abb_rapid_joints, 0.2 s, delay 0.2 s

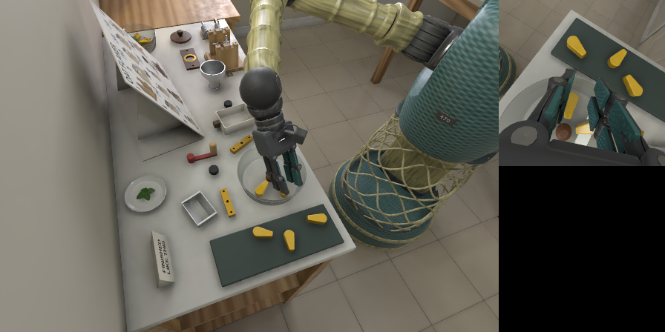R joints 111 47 75 96 127 63 -45, 791 -128 925, 4 56 -83, 100 -7 0, 30. Torso joints 448. Base. Camera 1090 70 1483, -38 -43 -82, -78 63 3
MoveAbsJ [110.6,47.5,74.6,96.3,127.0,62.9,-45.4], vmax, fine, tool0;
g_MoveTo 30.3;
Set_torso [448.0];
Set_base [0.0,0.0,0.0];

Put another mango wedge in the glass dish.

MoveAbsJ [115.2,38.5,68.5,94.9,118.1,50.4,-16.7], vmax, fine, tool0;
Set_base [-0.1,0.0,0.0];
